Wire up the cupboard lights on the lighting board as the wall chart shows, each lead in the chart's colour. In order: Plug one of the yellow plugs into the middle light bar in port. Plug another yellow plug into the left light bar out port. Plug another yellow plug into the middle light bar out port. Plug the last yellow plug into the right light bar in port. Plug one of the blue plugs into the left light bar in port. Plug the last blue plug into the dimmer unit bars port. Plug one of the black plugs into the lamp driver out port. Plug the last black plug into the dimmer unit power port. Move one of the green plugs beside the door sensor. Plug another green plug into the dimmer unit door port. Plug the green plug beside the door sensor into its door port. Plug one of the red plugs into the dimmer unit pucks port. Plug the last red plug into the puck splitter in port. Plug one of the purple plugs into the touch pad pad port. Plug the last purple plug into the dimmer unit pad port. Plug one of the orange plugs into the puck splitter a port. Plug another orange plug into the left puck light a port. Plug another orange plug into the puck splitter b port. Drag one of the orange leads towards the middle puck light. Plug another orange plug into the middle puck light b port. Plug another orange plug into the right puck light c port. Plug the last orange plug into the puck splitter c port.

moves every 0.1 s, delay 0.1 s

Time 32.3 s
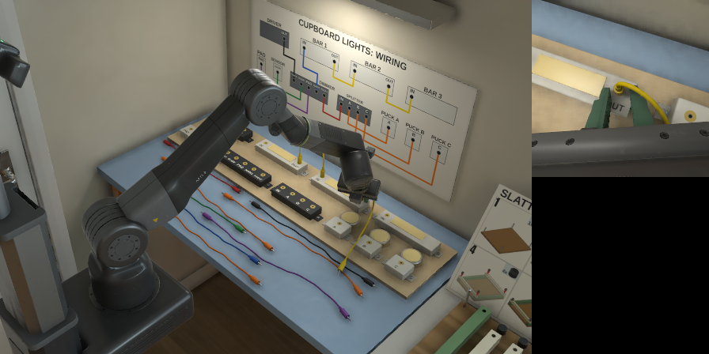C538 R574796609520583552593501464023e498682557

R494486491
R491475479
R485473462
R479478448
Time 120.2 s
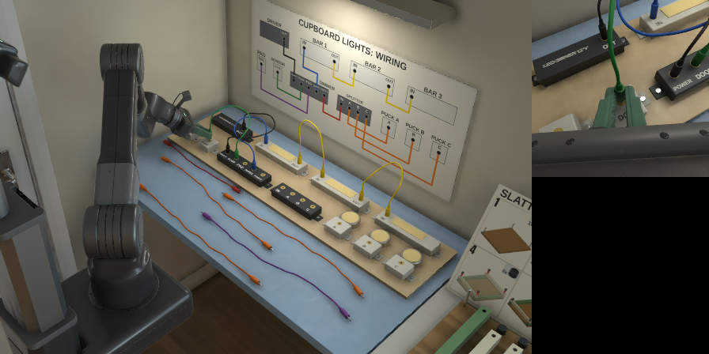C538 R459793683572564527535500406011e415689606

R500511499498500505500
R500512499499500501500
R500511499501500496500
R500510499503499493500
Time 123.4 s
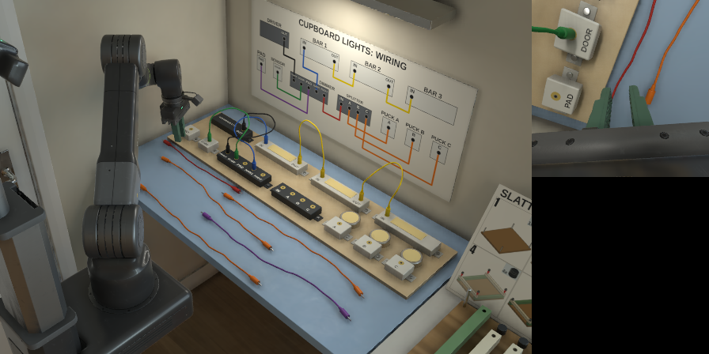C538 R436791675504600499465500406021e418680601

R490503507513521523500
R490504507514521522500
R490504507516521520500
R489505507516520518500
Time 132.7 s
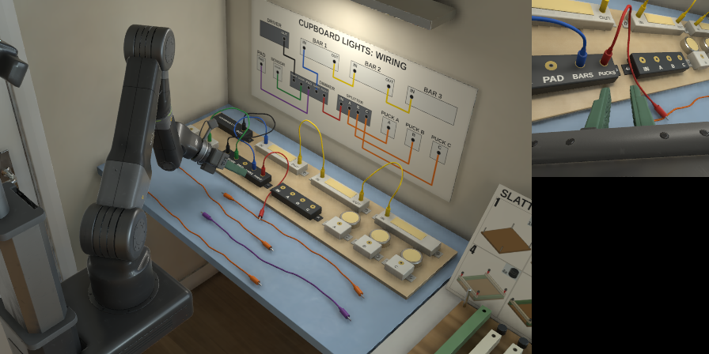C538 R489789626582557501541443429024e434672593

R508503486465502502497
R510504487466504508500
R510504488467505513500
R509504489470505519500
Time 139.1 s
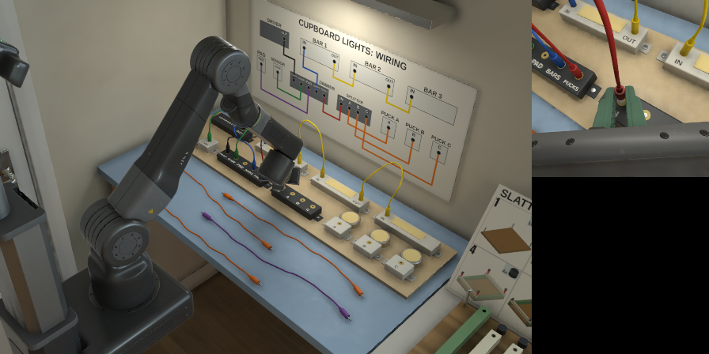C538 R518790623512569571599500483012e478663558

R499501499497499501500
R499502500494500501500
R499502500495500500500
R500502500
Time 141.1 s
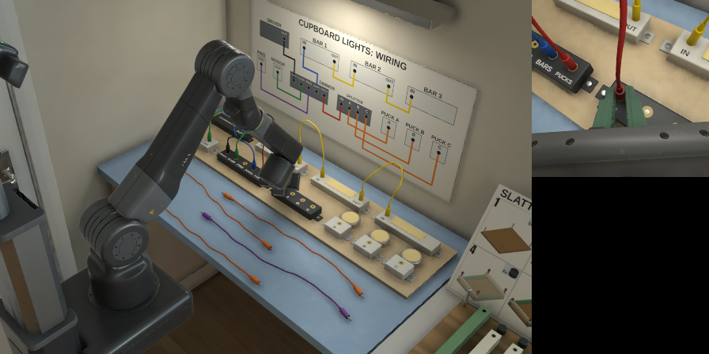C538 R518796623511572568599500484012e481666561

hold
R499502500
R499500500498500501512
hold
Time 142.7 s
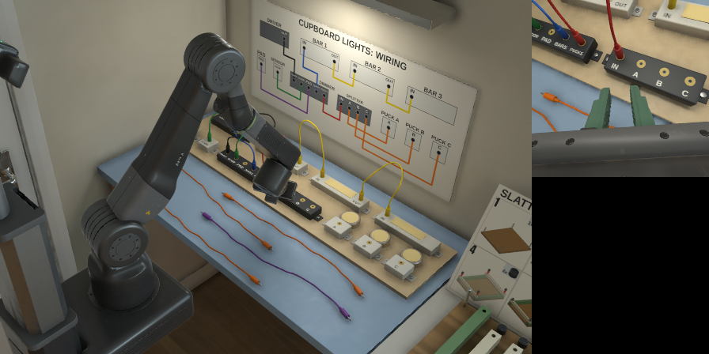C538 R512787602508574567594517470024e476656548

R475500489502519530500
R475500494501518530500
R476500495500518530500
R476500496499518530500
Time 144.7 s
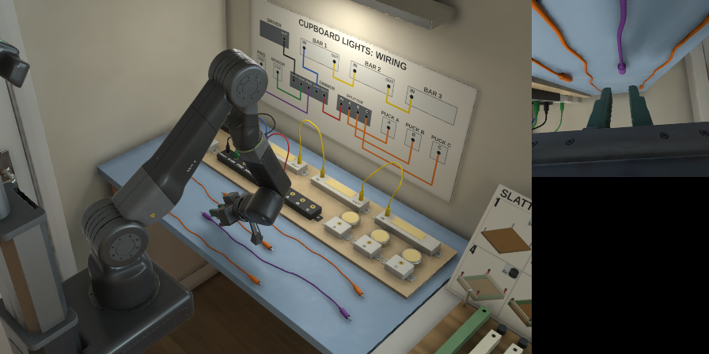C538 R469795592442556559428500430021e488669555

hold
R492506506
R485513512
R483517514
R485517511
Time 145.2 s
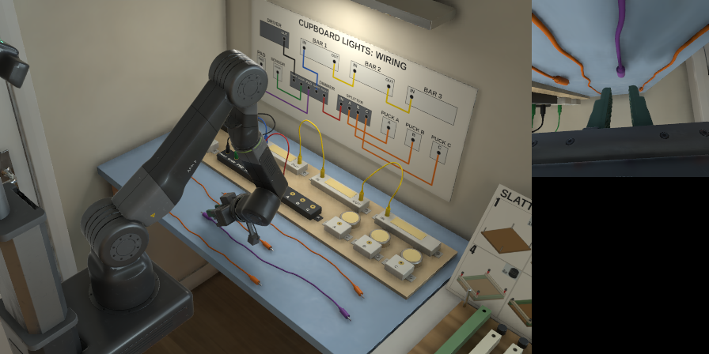C538 R466798595442556559429500430021e488671559

R490515507
R494511504
R497506502
hold
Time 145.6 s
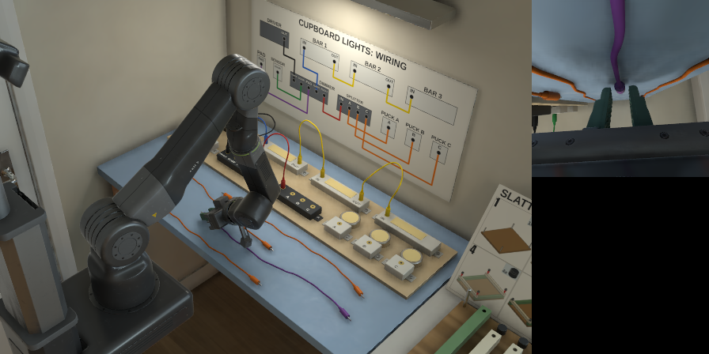C538 R462804599442556559429500430021e489677565

hold
R500500499500500499479
hold
hold
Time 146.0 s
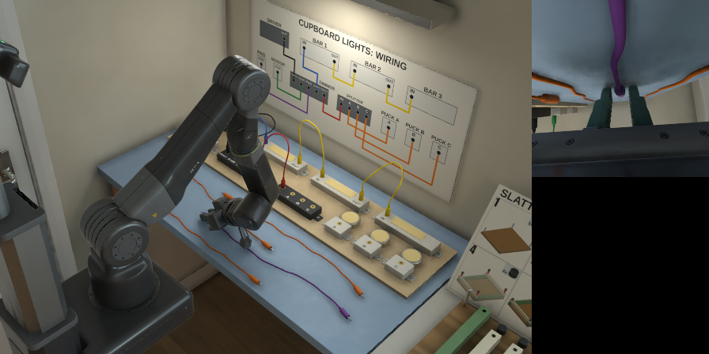C538 R462805599442556559429500430021e489678566

hold
hold
hold
R497489507
R494480515499498499500
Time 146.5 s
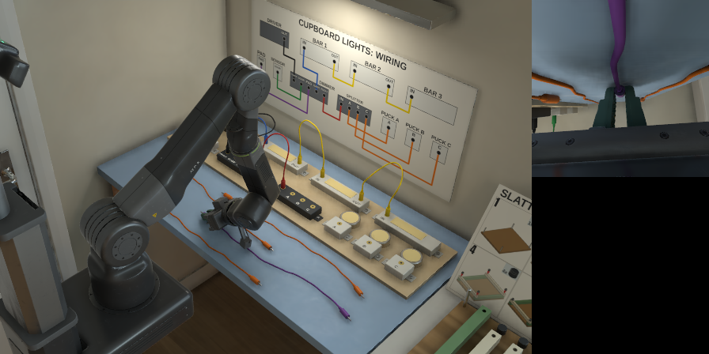C538 R462805599442556559429500430011e489678566

R491474524496494495500
R490473532493489491500
R487476542490483487500
R485481549488479483500
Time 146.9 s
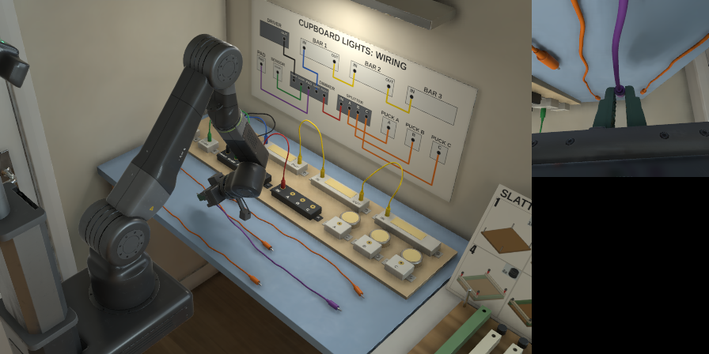C538 R457793613441569543441501419011e467663570

R484485550488477479500
R484488548490476477500
R484490546492476476500
R484491545494476476500
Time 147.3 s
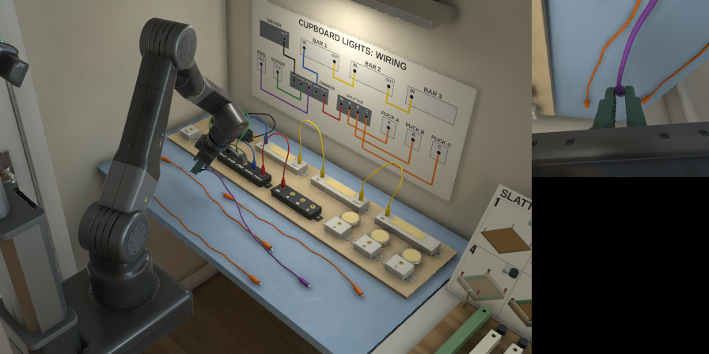C538 R452788632455588515469501405011e449660577

R483492543496476476500
R483494541498476475500
R483495540501476475500
R483495539504476475500
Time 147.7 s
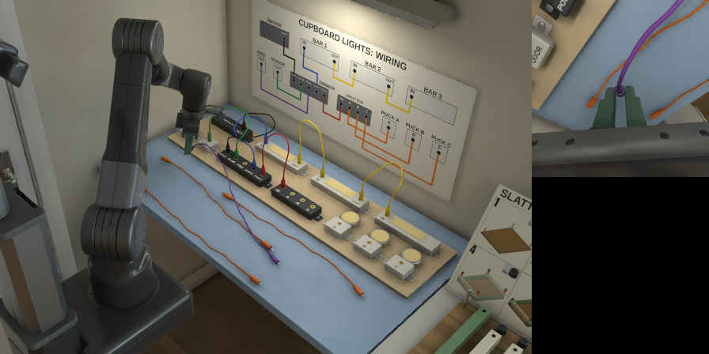C538 R444785652487599499506500400011e431664586

R482496539506476475500
R482496540507476476500
R481497541509476477500
R483498544512476478500
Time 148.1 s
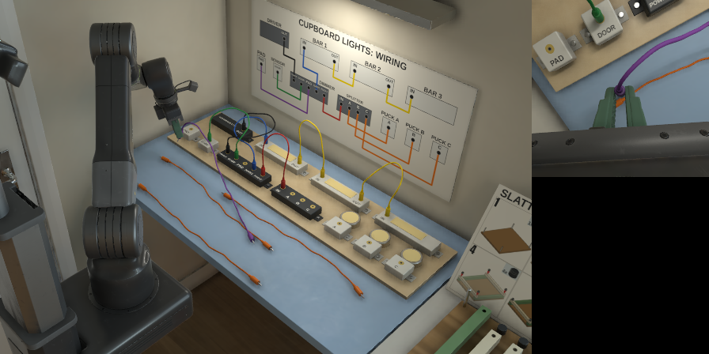C538 R436783670522597510540500409011e415668591

R493501548514476479500
R506504550514478482500
R519509543509485489500
R527512532504493496500
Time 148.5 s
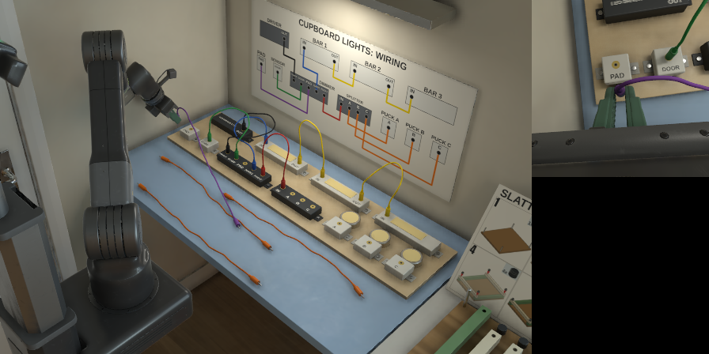C538 R433783691540583537568500427011e408676597

R524516519
R516517508
R507511502
hold
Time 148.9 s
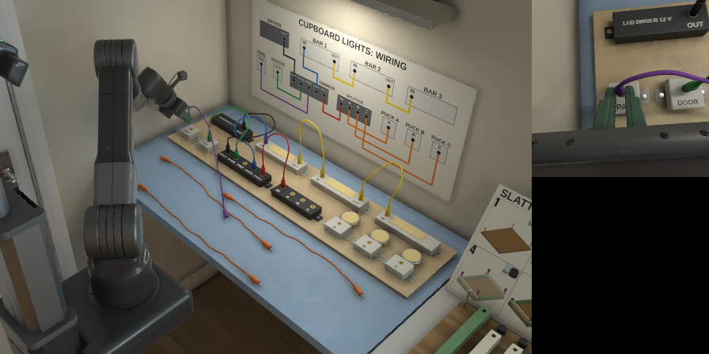C538 R441790700540582540570500429011e412685604

R502500498
hold
hold
hold
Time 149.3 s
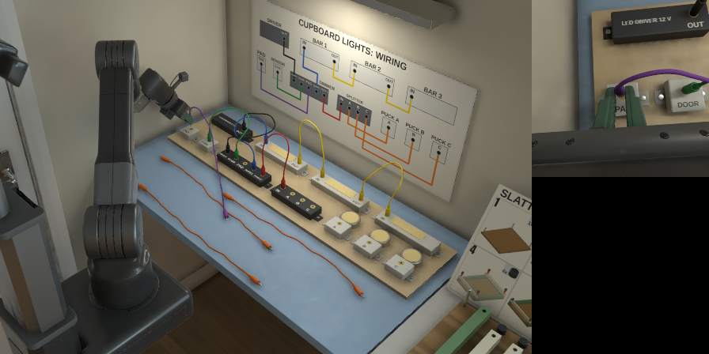C538 R442790700540582540570500429011e413686604

R500499498
R501499497
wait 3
R500500499
R500502499499500501500
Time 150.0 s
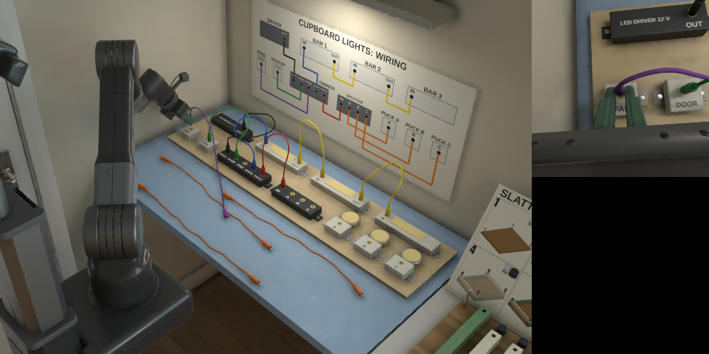C538 R442790699540582540570500429011e413685604

R500503499
R500503499
R500504499
R500504499
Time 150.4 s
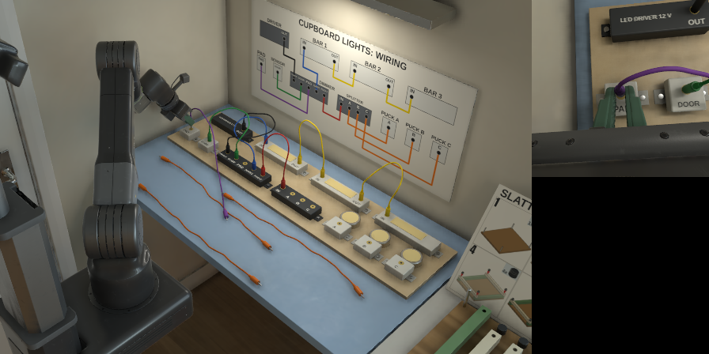C538 R442792699540583539570500429011e413686605

R500504499
R500506499
R500508499
R500509499
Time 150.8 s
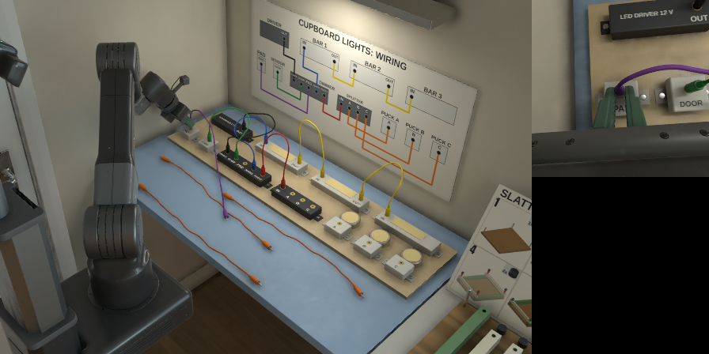C538 R442794699540583539570500429011e413688606

R500509499
R500511499
R500511499
hold
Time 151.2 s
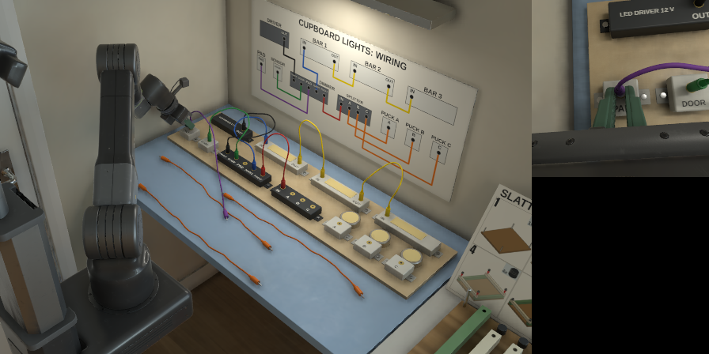C538 R442796699540582540570500429011e413689606

hold
R500503499
R500499499499499501513
hold
hold
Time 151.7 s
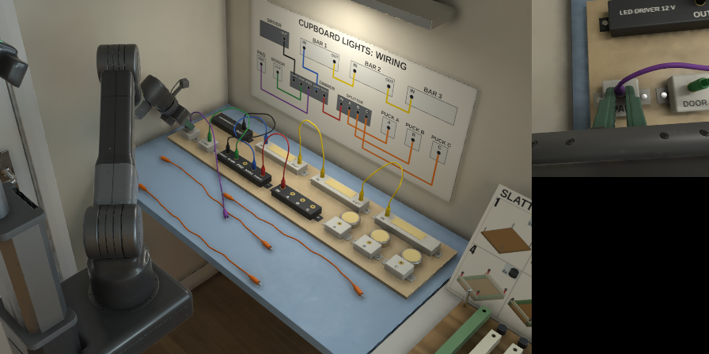C538 R442796699540582540570500429011e413689606

R500498499
R499496497
R494485492
R487475485
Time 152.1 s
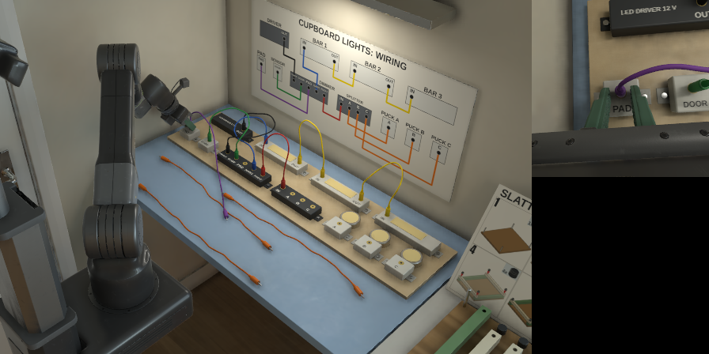C538 R442796699540583540571500429024e413689606

R477477471498499502500
R473486457495496505500
R488493447489491509500
R510497442483486513500
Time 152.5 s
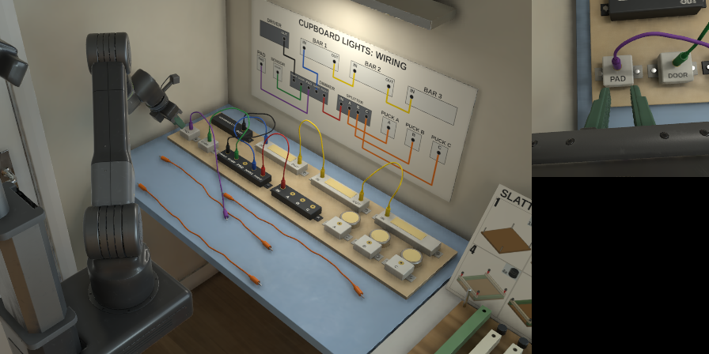C538 R433788688536585538573500431024e409676597

R523500445479484516500
R524501451477483516500
R523501455475482514500
R524501456474481513497
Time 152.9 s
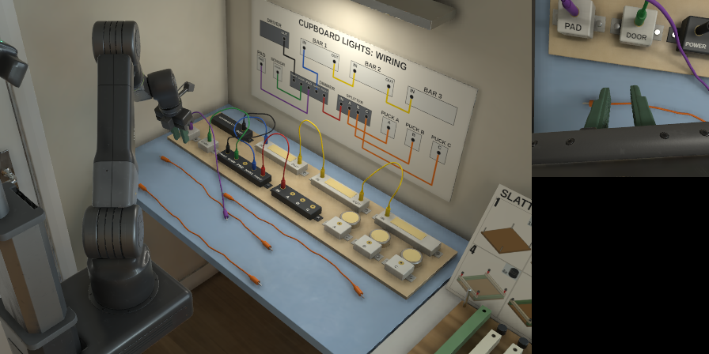C538 R440787665511598517586499449024e419666589

R525501457473481512500
R526502457472481510500
R526502457471482507500
R526502457471482505500
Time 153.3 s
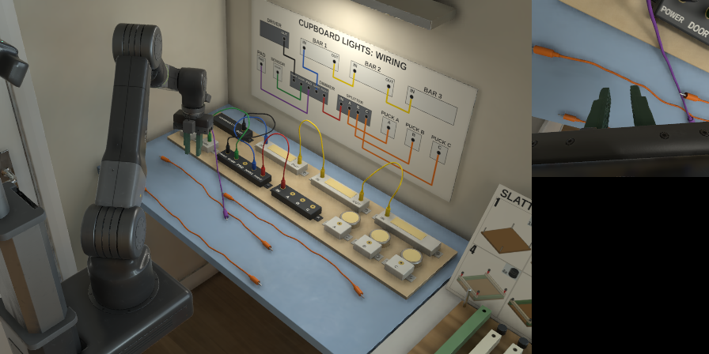C538 R450788647494598479597500476024e430670593

R527503456471481503500
R529505454471481501500
R531508451472482498500
R531511450473483497500
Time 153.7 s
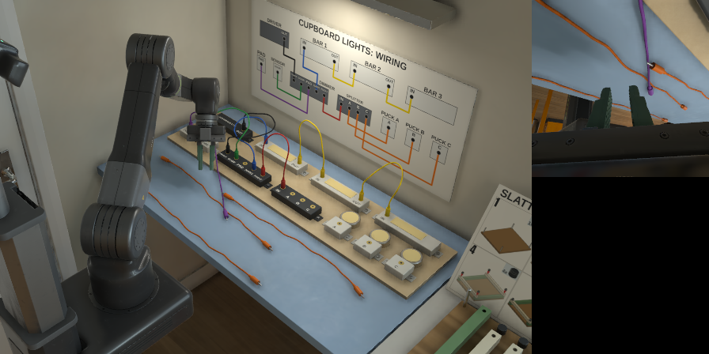C538 R462789629501580440600500503021e434681600

R526512457479486497500
R520511467486491497500
R512506480493495498500
hold
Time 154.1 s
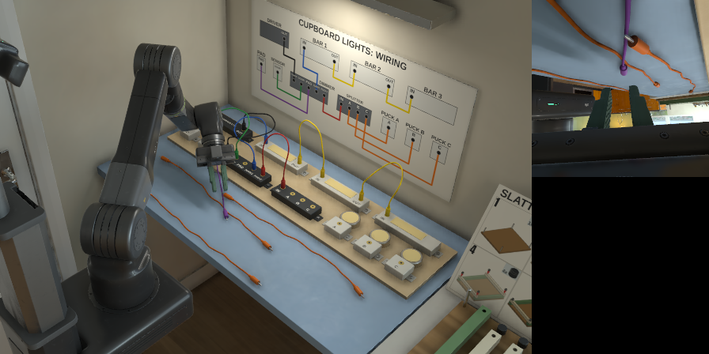C538 R473794611518558421598500522021e437689605

hold
hold
hold
R502507489500501500500
R504514480500502500500
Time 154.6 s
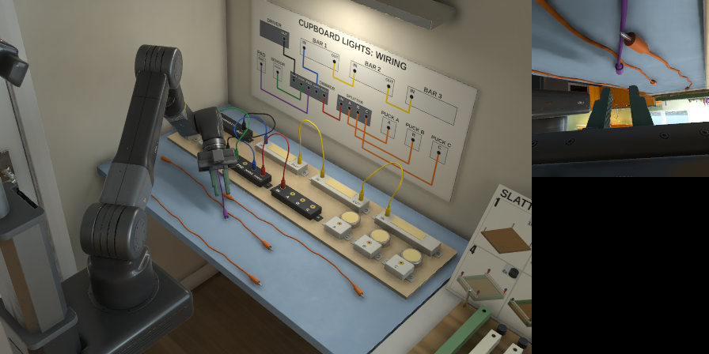C538 R474795609520556420597500524021e437689605

R505517478500503500500
R505516482
R503514487500501500500
R501512492
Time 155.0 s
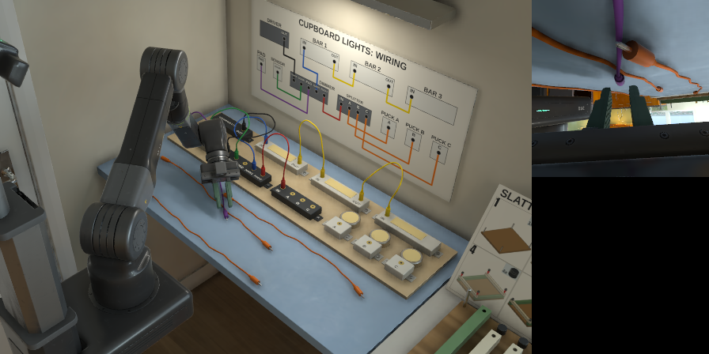C538 R476802601517556419598500521021e441692606

R500507496
hold
R500502498500500500478
hold
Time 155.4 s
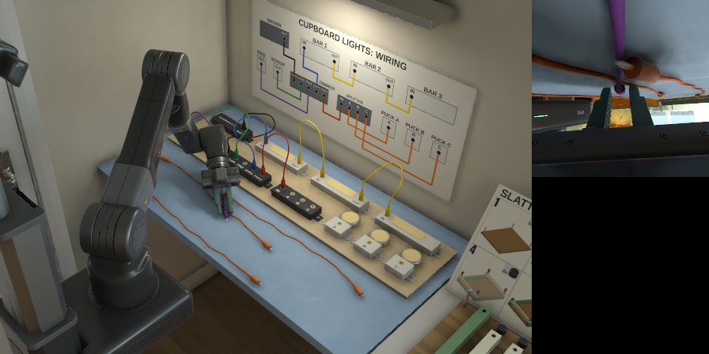C538 R476805600517556419598500521021e441693606

hold
hold
hold
hold
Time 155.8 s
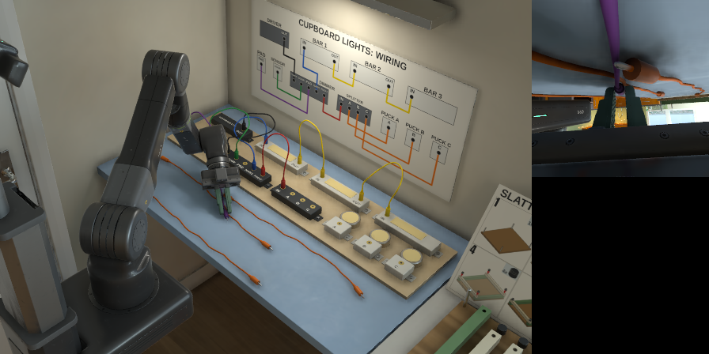C538 R476805600517555418598500521012e441694607

hold
hold
R499490503503502501500
R499479509505504501500
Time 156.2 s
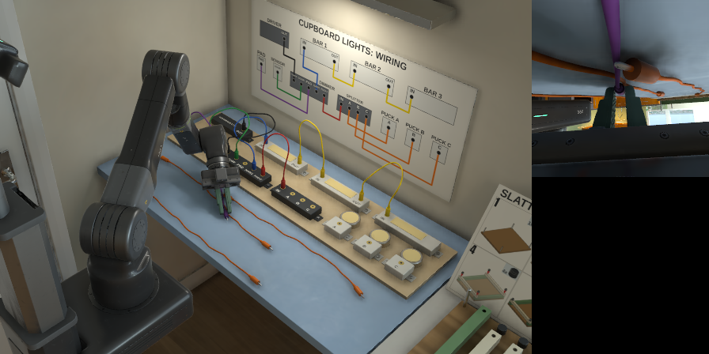C538 R476804600517555418598500520012e441694607

R500471515511510502500
R500470521517516502500
R499473525523520501500
R498480528525522499500
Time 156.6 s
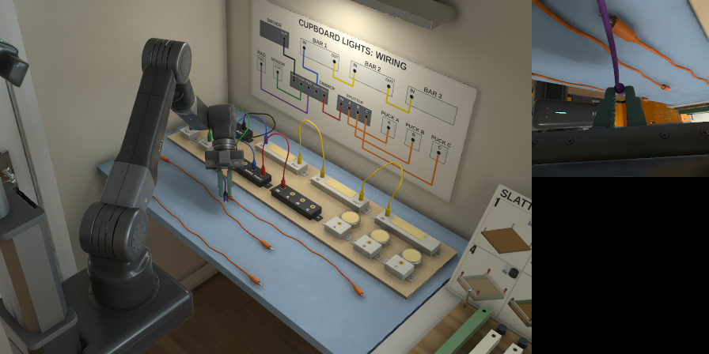C538 R476792609499574433600500499012e445679596

R498484527526524497500
R498488526526524495500
R497490524526523492500
R495491523525523490500
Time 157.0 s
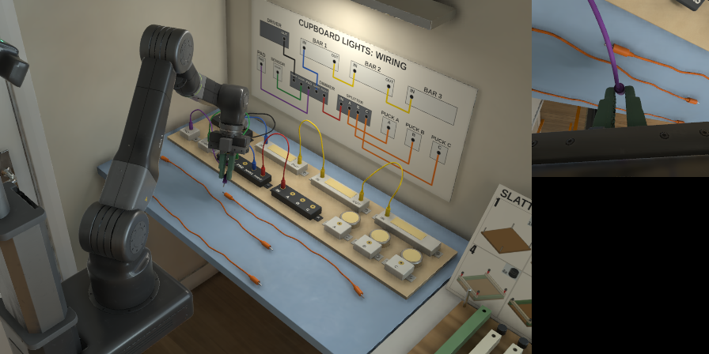C538 R475787620488592464595499468012e446669588

R494492522524523488500
R494493522522523486500
R494493523521523484500
R494494524520523482500
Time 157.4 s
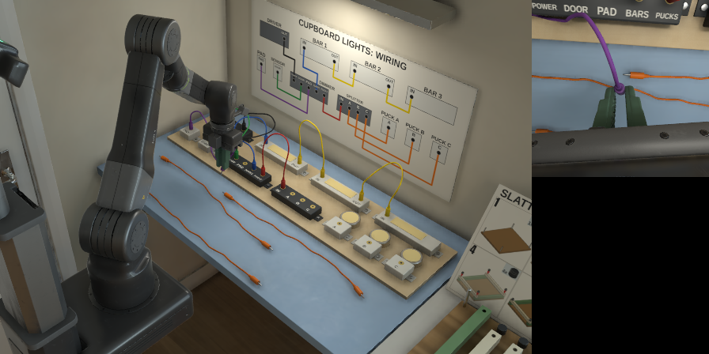C538 R473784630501600499578499437012e441658577

R494495524517521483500
R495497523513518484500
R501499522511517483500
R512502521511518482500
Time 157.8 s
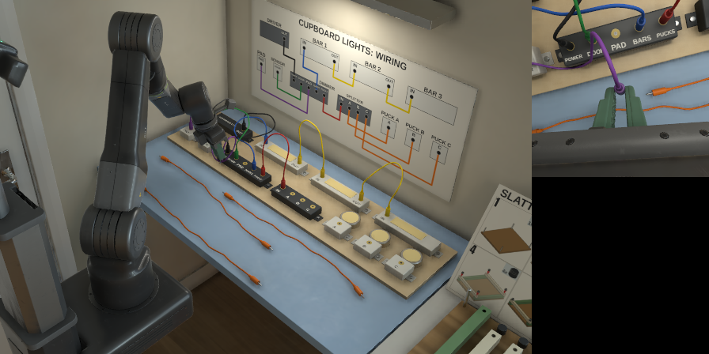C538 R471782641528594517555499416012e432655576

R521505521510518482500
R531508519507512487500
R537509516504505493500
R531512510
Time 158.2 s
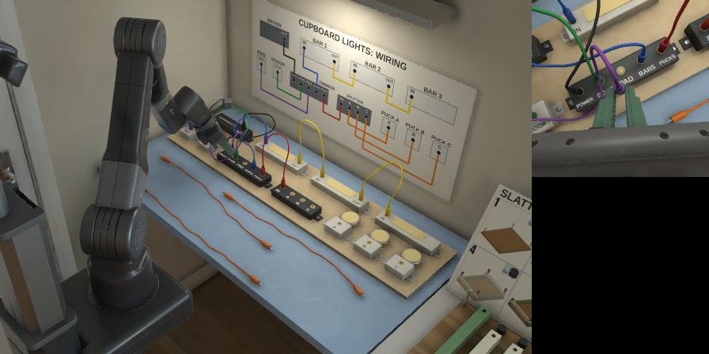C538 R480785650551584519536500407012e432663585

R518515504
R507511501
hold
R501499499
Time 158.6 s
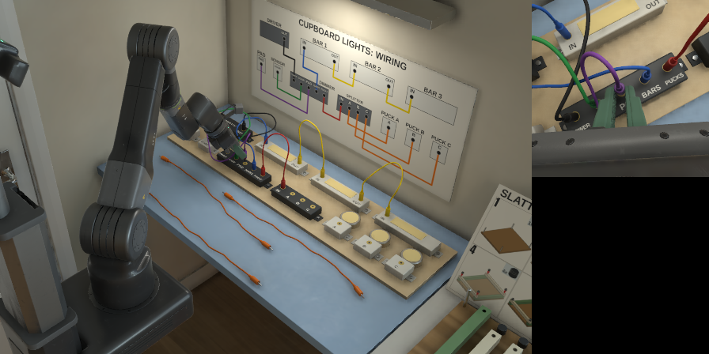C538 R487790652552583520535500406012e438668589

hold
hold
hold
R500500499499500502500
R501500499498500504500
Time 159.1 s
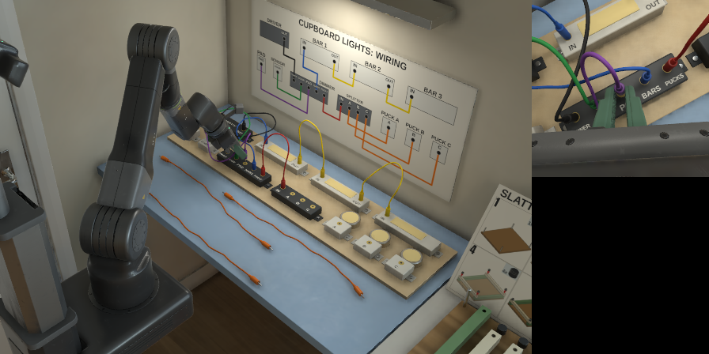C538 R488790652552583520535500406012e438668589

R500501499
R500501499
R500502499
R500503499
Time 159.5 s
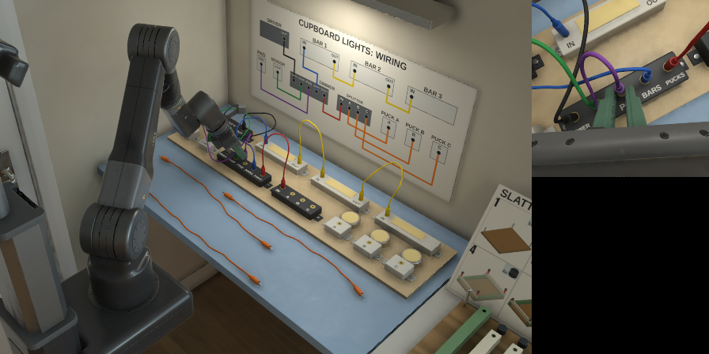C538 R488791652549585518535500406012e438669590

R500504499500500501500
R500504499
R500505499
R500506499
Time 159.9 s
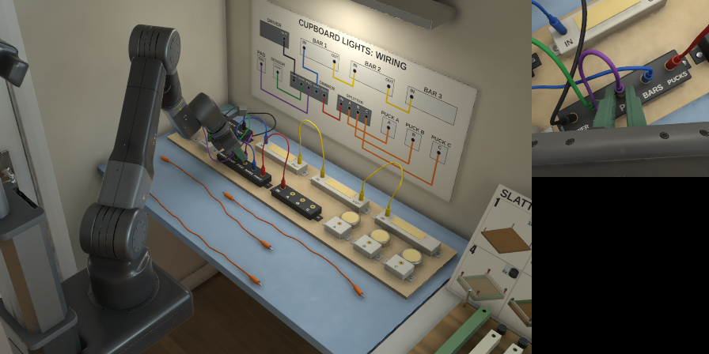C538 R488793652548586518535500406012e439670591

R500507499
R500508498
R499509498
R500511499
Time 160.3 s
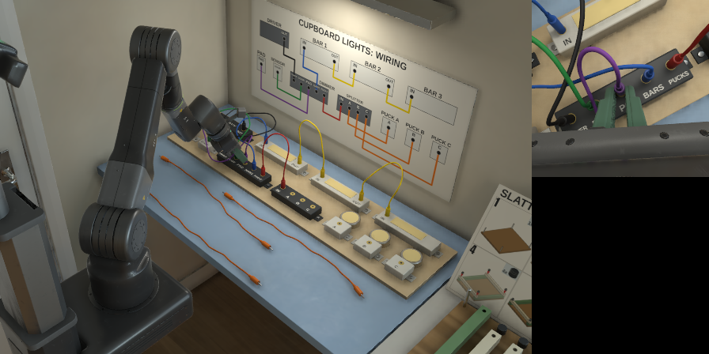C538 R488794652549585519535500406012e439671592

R500510499
hold
hold
hold
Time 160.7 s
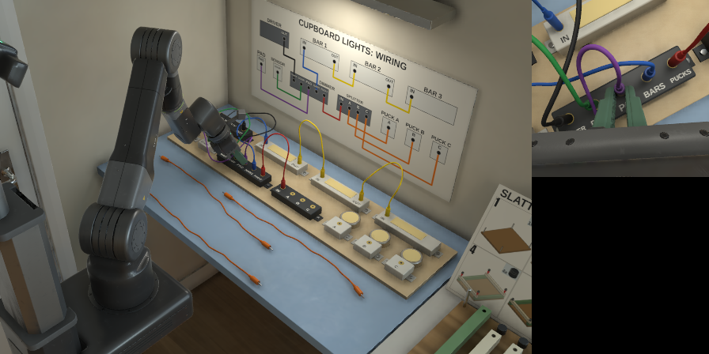C538 R488796652549585518535500406012e439672592

R500502499
R500499499500500501512
hold
hold
hold
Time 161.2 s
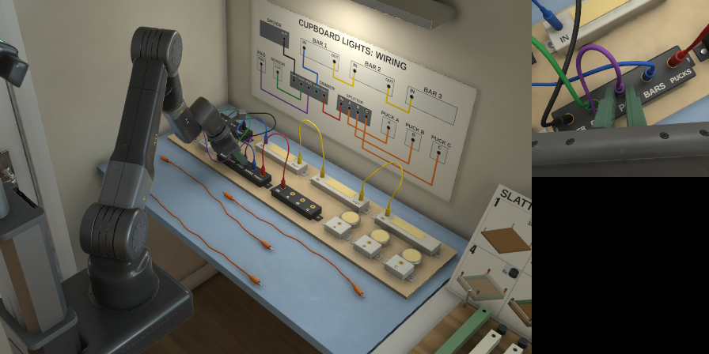C538 R488796652549585518535500406012e439672592

hold
hold
R499496498
R492486496
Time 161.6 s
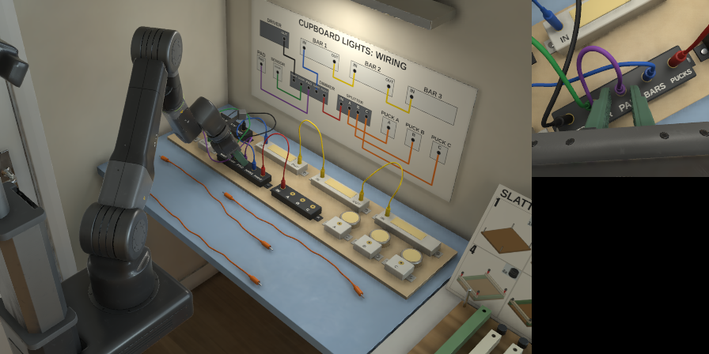C538 R488796652548586518535500406024e439672592

R482475492
R467477486499503503500
R456486483498507507500
R457494488496513513500
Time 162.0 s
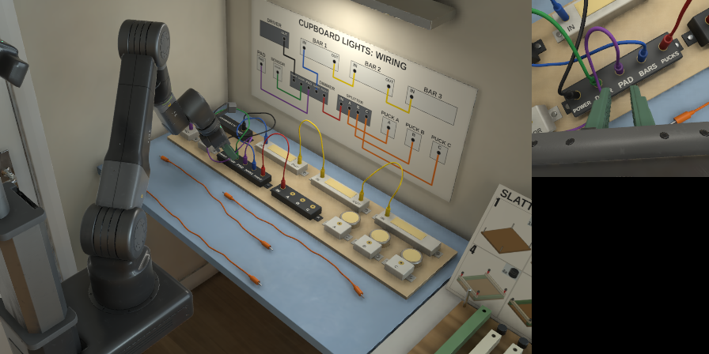C538 R475787647545588515531501405024e430663586

R464498494495518520500
R468501499496520525500
R470501503497521527500
R473500506499522527500
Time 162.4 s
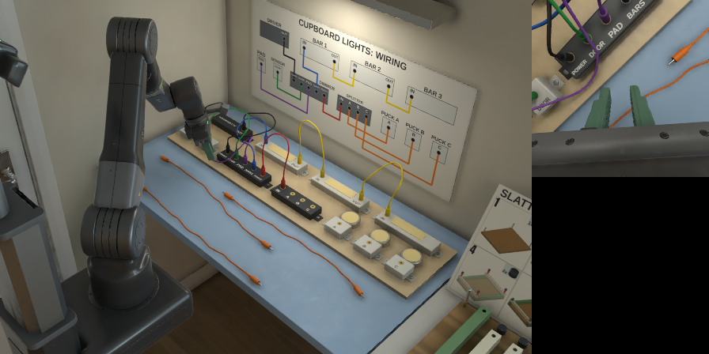C538 R462787646521598502506501400024e428662585

R475500508502522527497
R476501508504523527500
R477502509506523527500
R478502509509522526500
